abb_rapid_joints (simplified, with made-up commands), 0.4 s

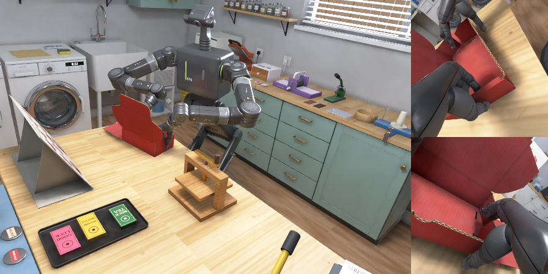R joints 69 34 -88 127 16 -100 94, 441 -95 823, 22 -4 -98, 97 -13 22, 96, tips 15 -8 124, 21 103 125, 4 102 125, -14 105 121, -28 102 104. L joints 72 40 -73 92 98 -65 -49, 476 97 816, 3 1 -100, 4 100 1, 3, tips 16 -29 125, 18 -48 120, 7 -46 60, -10 -43 56, -22 -42 51. Torso joints 231. Base. Camera 1471 888 1522, -77 -44 -46, -53 84 10
T_ROB_R: MoveAbsJ [69.3,34.1,-87.8,127.2,15.6,-99.7,93.8], v10, fine, tool0;
T_ROB_R: g_MoveTo 95.5;
T_ROB_R: Set_thumb [15.2,-8.3,123.9];
T_ROB_R: Set_index [20.9,102.8,125.2];
T_ROB_R: Set_middle [4.4,101.6,125.4];
T_ROB_R: Set_ring [-13.6,104.5,121.0];
T_ROB_R: Set_little [-27.6,101.8,103.6];
T_ROB_L: MoveAbsJ [72.2,39.7,-73.4,92.3,97.7,-64.9,-48.6], v10, fine, tool0;
T_ROB_L: g_MoveTo 2.8;
T_ROB_L: Set_thumb [16.0,-29.0,124.6];
T_ROB_L: Set_index [17.8,-47.7,120.3];
T_ROB_L: Set_middle [6.8,-45.8,59.7];
T_ROB_L: Set_ring [-10.0,-43.3,56.2];
T_ROB_L: Set_little [-22.2,-41.9,50.7];
Set_torso [231.4];
Set_base [0.0,0.0,0.0];

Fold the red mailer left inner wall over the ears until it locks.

T_ROB_R: MoveAbsJ [68.9,34.2,-87.4,126.8,16.0,-99.7,94.4], v10, fine, tool0;
T_ROB_R: g_MoveTo 95.7;
T_ROB_R: Set_thumb [15.1,-8.4,123.9];
T_ROB_R: Set_index [21.0,102.6,125.2];
T_ROB_R: Set_middle [-10.5,118.5,119.4];
T_ROB_R: Set_ring [-4.3,78.4,123.1];
T_ROB_R: Set_little [-27.6,102.1,103.9];
T_ROB_L: MoveAbsJ [70.1,40.2,-72.9,91.1,99.4,-63.9,-50.7], v40, fine, tool0;
T_ROB_L: g_MoveTo 0.0;
T_ROB_L: Set_thumb [18.0,-62.9,111.6];
T_ROB_L: Set_index [19.8,-36.7,114.2];
T_ROB_L: Set_middle [6.5,-45.5,62.8];
T_ROB_L: Set_ring [-10.0,-42.8,56.3];
T_ROB_L: Set_little [-22.0,-41.9,50.5];
Set_torso [230.1];
Set_base [-0.1,0.0,0.0];
